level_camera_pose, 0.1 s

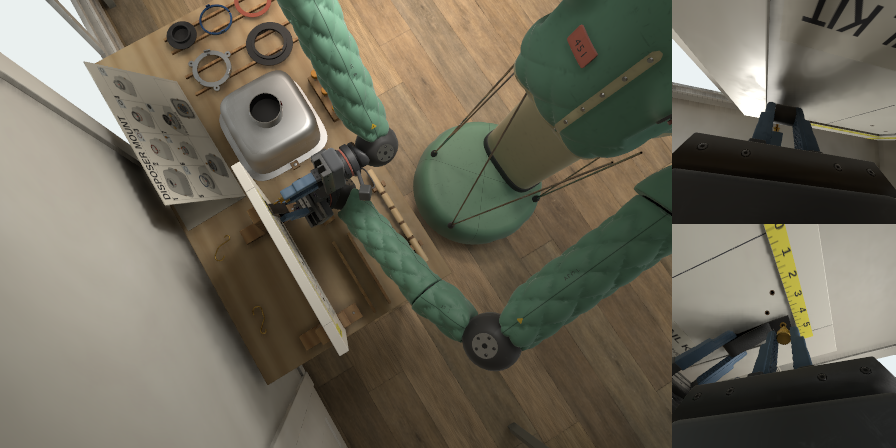R -104 874 198, -86 0 -51, -5 -99 9, 19. L -127 962 184, -61 -71 -36, 51 0 -86, 25. Base. Camera 1261, -1 99 16, 100 1 0
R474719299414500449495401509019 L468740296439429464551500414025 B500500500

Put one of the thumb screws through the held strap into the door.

R473719299414500449495401510000 L468740296439429464551500414000
